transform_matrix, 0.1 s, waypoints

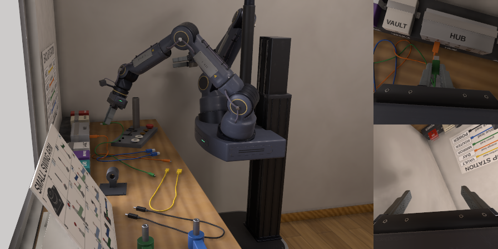R 210 -376 320, 98 -16 -14, 20 92 34, 110. L 581 -36 116, 43 7 -90, 16 -99 0, 16. Base. Camera 645 1603 548, -24 -93 -27, -97 24 1
right matrix: -0.075 0.204 0.976 0.210 0.359 0.919 -0.164 -0.376 -0.930 0.338 -0.142 0.320; gripper: 0.110
left matrix: 0.887 0.163 0.432 0.581 0.146 -0.987 0.074 -0.036 0.438 -0.002 -0.899 0.116; gripper: 0.016
base: 0.000 0.000 0.000

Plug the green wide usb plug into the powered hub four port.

right matrix: -0.074 0.203 0.976 0.210 0.359 0.919 -0.164 -0.376 -0.930 0.338 -0.141 0.320
left matrix: 0.897 0.033 0.440 0.589 0.032 -0.999 0.010 -0.070 0.441 0.005 -0.898 0.088; gripper: 0.009
